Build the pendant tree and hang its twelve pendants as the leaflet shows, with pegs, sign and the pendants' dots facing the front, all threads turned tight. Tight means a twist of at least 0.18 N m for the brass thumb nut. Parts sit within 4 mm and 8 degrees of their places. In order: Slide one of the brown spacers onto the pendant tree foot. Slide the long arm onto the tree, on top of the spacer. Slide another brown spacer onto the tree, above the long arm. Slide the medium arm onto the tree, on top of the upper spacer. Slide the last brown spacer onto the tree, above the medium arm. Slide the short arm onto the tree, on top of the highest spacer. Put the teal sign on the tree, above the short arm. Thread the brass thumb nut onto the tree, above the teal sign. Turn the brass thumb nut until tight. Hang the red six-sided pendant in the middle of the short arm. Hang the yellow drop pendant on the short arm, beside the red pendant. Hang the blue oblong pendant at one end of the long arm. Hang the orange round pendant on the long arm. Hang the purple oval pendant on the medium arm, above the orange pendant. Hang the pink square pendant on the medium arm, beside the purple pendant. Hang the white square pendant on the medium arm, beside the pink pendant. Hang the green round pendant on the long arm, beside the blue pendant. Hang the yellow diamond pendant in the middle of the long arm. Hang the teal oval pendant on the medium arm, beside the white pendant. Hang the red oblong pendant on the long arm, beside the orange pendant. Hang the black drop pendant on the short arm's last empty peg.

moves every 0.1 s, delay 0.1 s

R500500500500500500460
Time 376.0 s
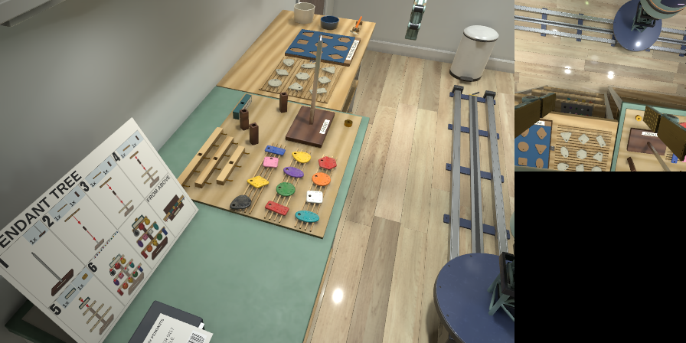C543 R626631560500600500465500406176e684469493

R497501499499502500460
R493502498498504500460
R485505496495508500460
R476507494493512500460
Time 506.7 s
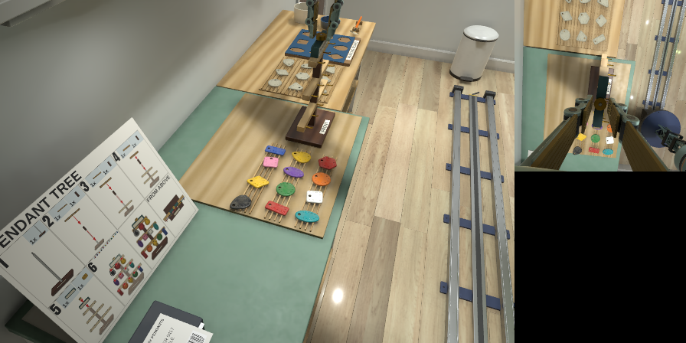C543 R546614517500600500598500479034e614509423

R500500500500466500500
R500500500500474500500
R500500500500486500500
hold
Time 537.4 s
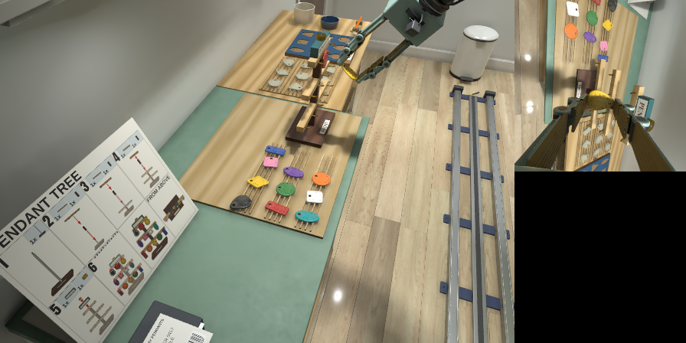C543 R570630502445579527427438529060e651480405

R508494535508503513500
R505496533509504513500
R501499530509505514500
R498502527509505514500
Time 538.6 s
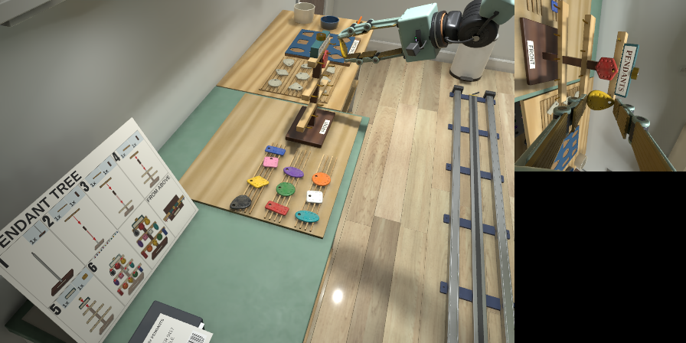C543 R570630526424540550462409515060e653495426

hold
R498501500
R497501501500499500500
R495503501
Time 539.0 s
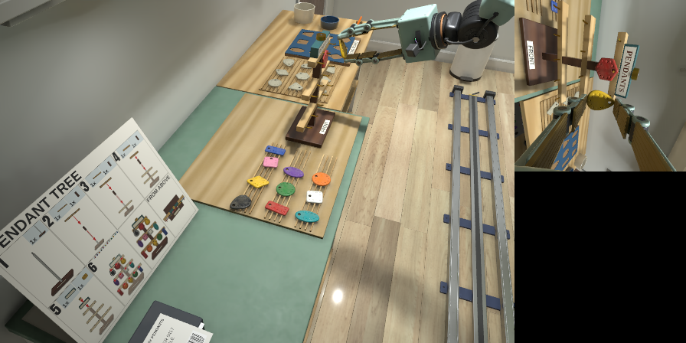C543 R569631526423540550462409515060e652495427

R494504501500499500500
R492504502500499500500
R493503502
R495503502501499502500
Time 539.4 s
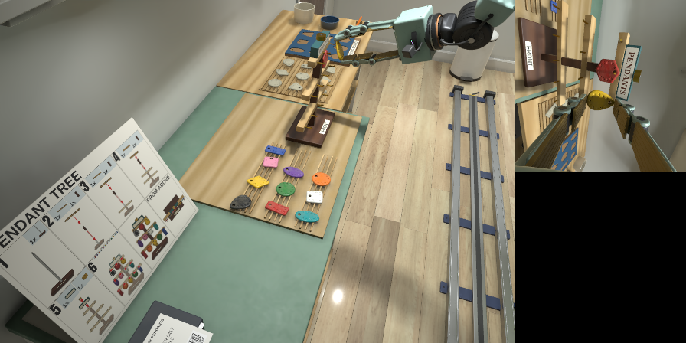C543 R567632527423540549462409515060e651497428

R496504502502500504500
R496505502503500508500
R496504501504500511500
R497503501505500513500
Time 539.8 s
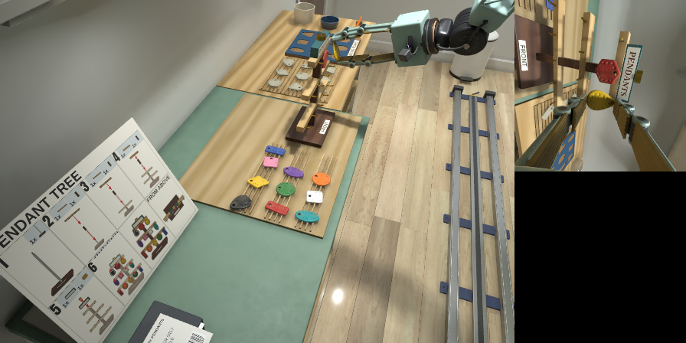C543 R565634527420534550468406512060e649502434

R497504501505499513500
R496504502506499513500
R496503502506499513500
R495503502505500512500
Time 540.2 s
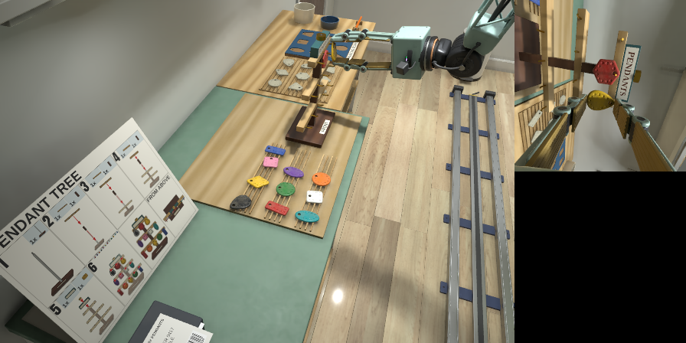C543 R564635528416517552484401506060e648513444

R495502502504500511500
R495502502503500509500
R497501501503500507500
R499501500
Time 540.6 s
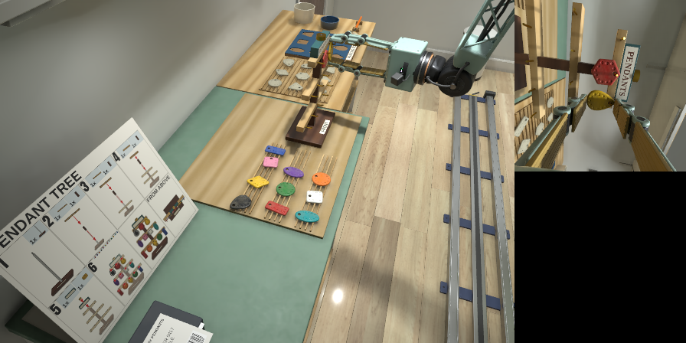C543 R562636529415503552497400501060e645522450

hold
hold
hold
R500500500500500500510
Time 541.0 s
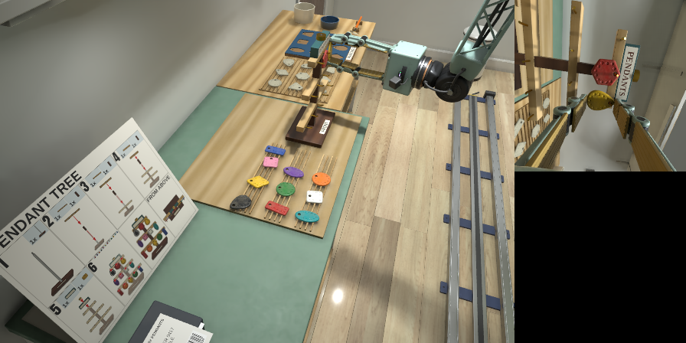C543 R561636529415500552499400499060e645523451

R500500500500500500507
hold
hold
hold
hold
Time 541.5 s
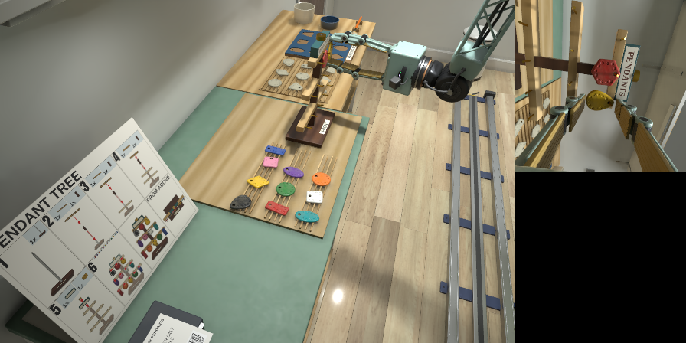C543 R561636529415500552499400499067e645523451

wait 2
R503500498
R507500495
R513500491498500498500
R517500488496500496504
R518498484492499493500
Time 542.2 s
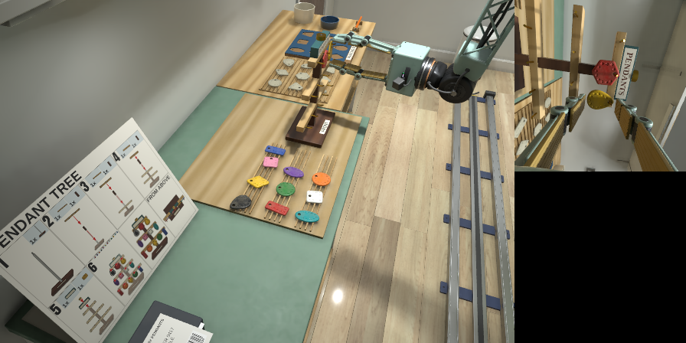C543 R565636527415502552498400501067e648520449

R516500481489498489500
R511499478487498487500
R507499474487497485500
R502500469486497484500
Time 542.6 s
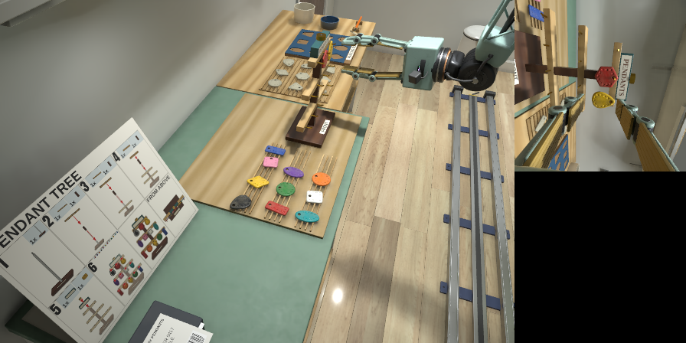C543 R571636518416521549485402515071e653504437

R500500466487497483500
R493503463487496483500
R488506461487496483500
R481509459488495482500
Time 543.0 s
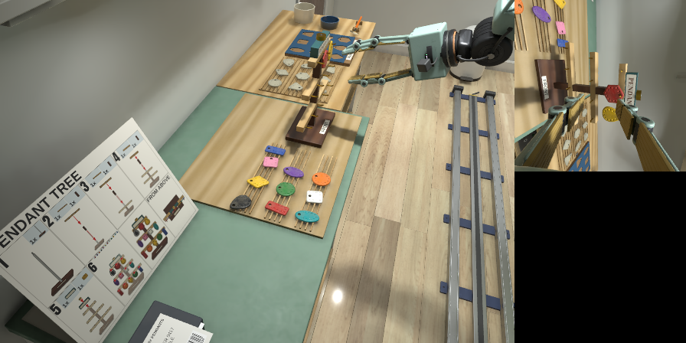C543 R570637504421546540464412530071e652490420

R476511459489495482500
R470514461490495482500
R466517463491495483500
R465519469492495484500
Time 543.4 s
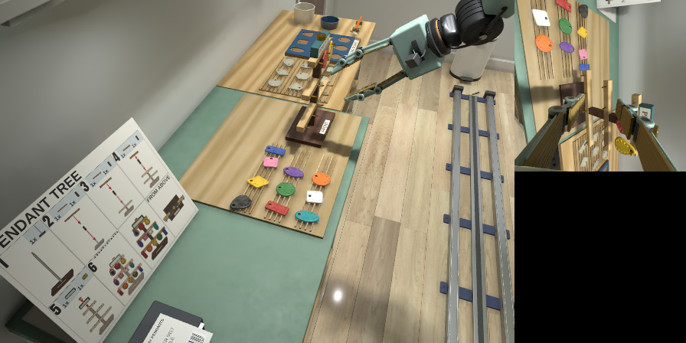C543 R559641488432568527443428539071e642484407

R466519475494495486500
R468517480495496488500
R471517483496497490500
R473518487497497490500
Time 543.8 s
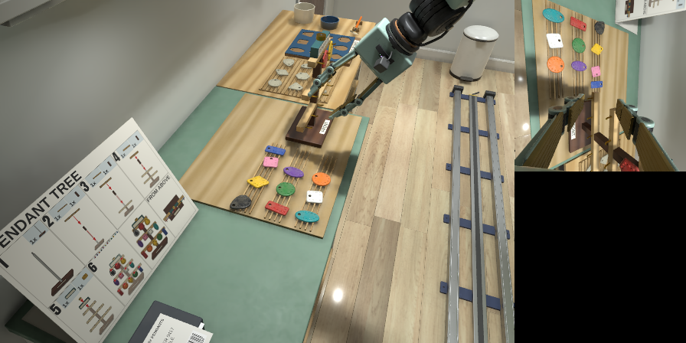C543 R545649478446582517428444540071e630486404

R474518490497497491500
R474518492497497491500
R475518494498497491500
R475518497499497491500
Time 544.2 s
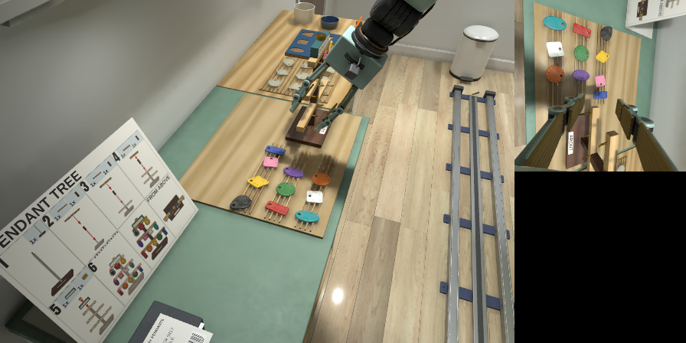C543 R535656474456589512419456539071e618492405

R475520499499498491500
R475522503500498490500
R475523506501498489500
R476525508501498487500
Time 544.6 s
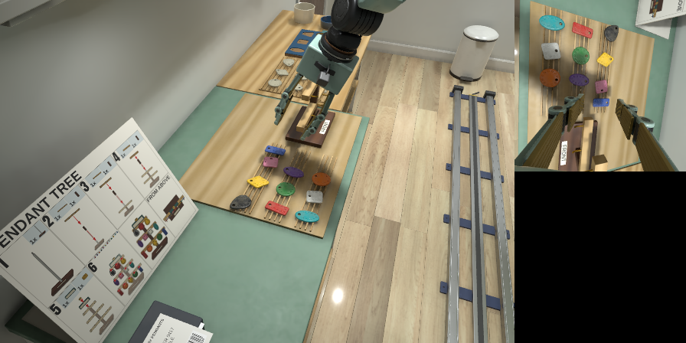C543 R524665474469595509412468537071e605502407

R478528513502498485500
R481529518503499483500
R487527519505500483500
R493522517507501485500
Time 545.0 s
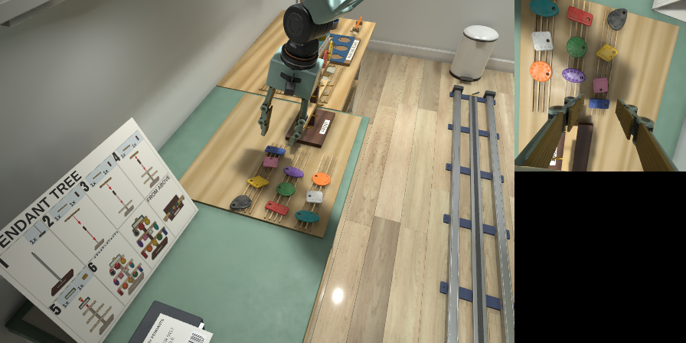C543 R516676480491599509407489534071e589519411

R498513511506501489500
R500507506505501493500
R501503503
R501501500502500499500
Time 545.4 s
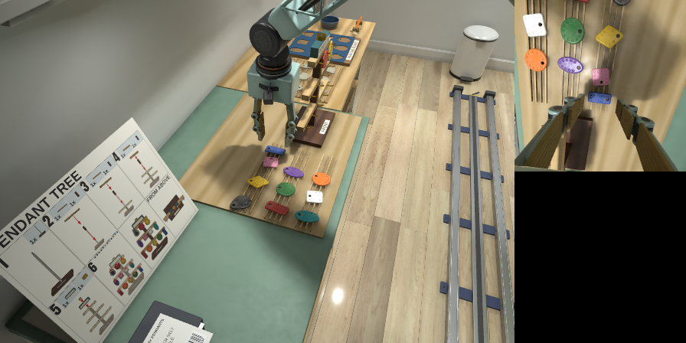C543 R515681485506599515406500535071e582526411

hold
hold
hold
R500501500
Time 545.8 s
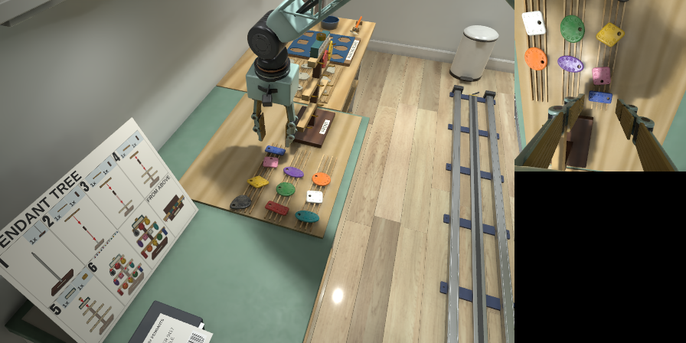C543 R515681484506599516406500535071e582526411

R501504501
R501509502
R502516504
R502521505
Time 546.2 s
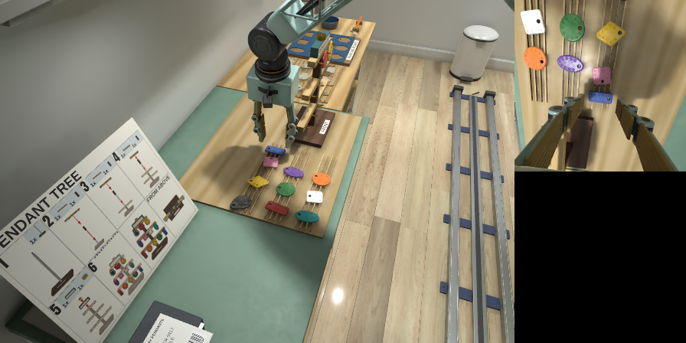C543 R515683485506599516406500535071e581528412

R502521505
R501517503
R500510502
R500505501
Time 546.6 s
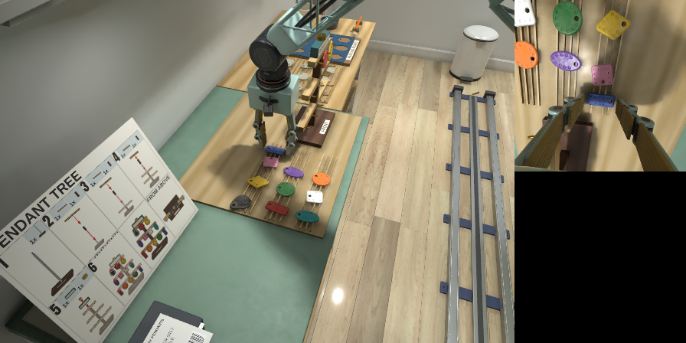C543 R516691487506599516406501535071e579532415

hold
hold
hold
R500500500500500500485
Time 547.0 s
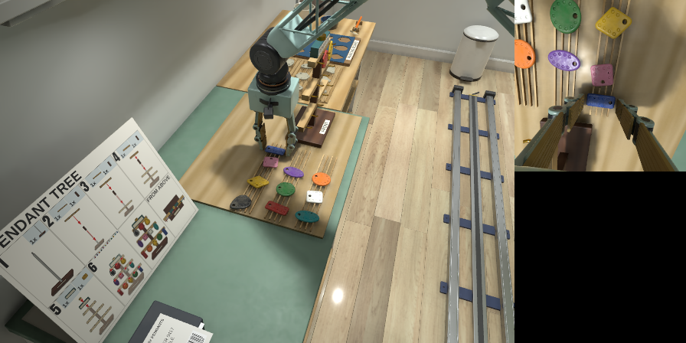C543 R516692487506599516406500535071e579532415

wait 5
R500500500500500500495
hold
hold
R500496499
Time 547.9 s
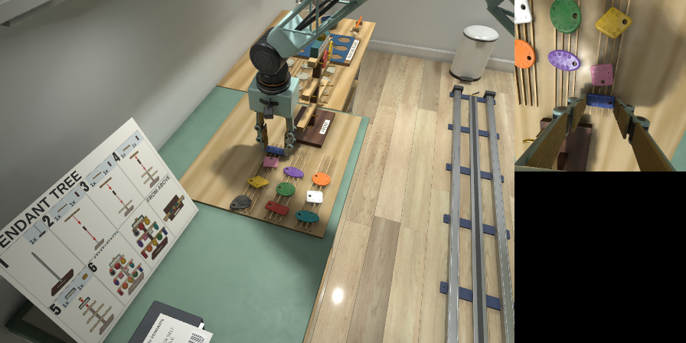C543 R516692487506599516406500535060e579532415

R500492499
R500484496499501502500
R500479491497501505500
R503477481495502509500
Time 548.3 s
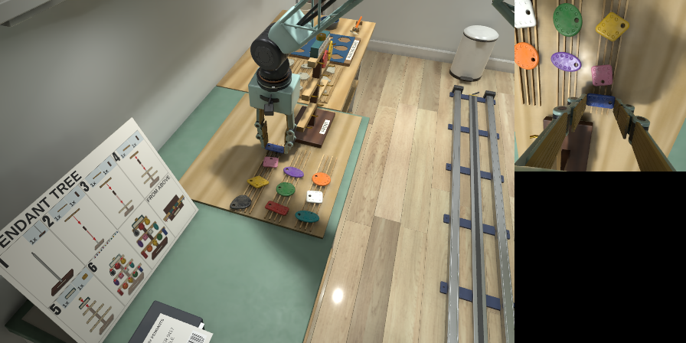C543 R516686485503599515407498536060e582527413

R508480472493504513500
R518480466493505516500
R528478465493505518500
R535477474494505516500
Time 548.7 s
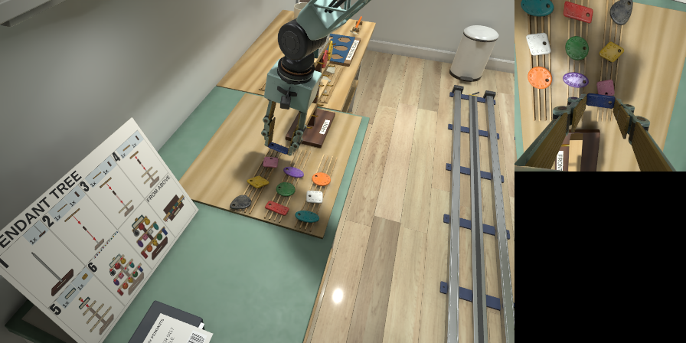C543 R522678472483598510411481542060e596510408

R538480486496505513500
R538483496497504510500
R538484504498503508500
R537485510499503507500
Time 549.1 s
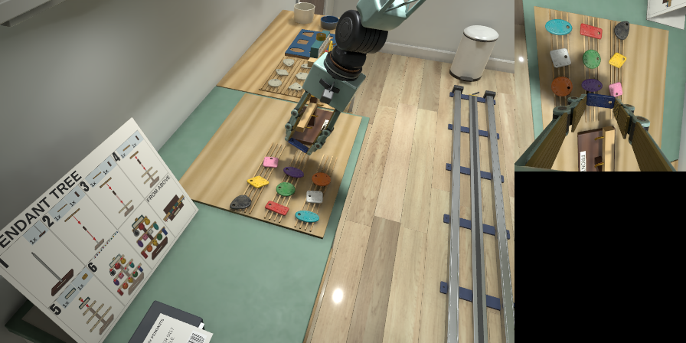C543 R537670469467594509419467547060e612497407

R537488517501503507500
R539489522502503508500
R540490527503503508500
R539491533503502507500
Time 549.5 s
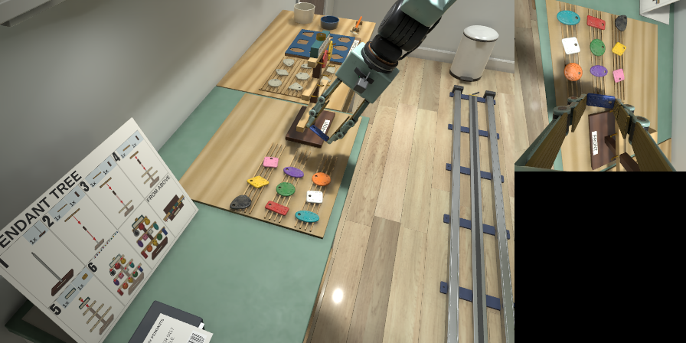C543 R553665477457589513425456550060e627492411

R538493538504502507500
R537495542506502507500
R535497546507503508500
R532499550508503508500
